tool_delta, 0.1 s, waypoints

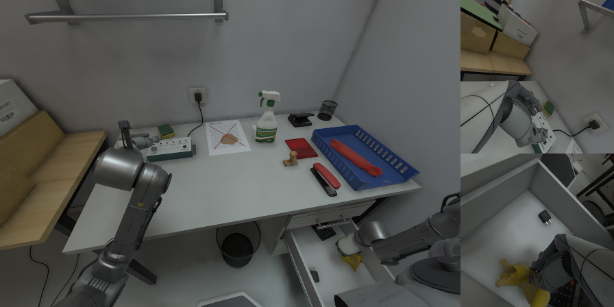R 568 894 270, 48 86 19, -85 51 -15, 0, tips 17 40 134, 25 53 135, 6 54 135, -11 52 132. L -265 348 448, 35 37 86, 93 -21 -28, 34, tips 14 -26 135, 25 -76 136, 7 -76 135, -11 -76 132. Base. Head -11 43. Camera 1296, 0 68 73, 100 0 0

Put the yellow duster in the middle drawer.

R499516497494500501500t504531486i495482492m500490495r500500500 L500500500500500500501t500500500i499499499m500500500r500500500 B500500500 E497499
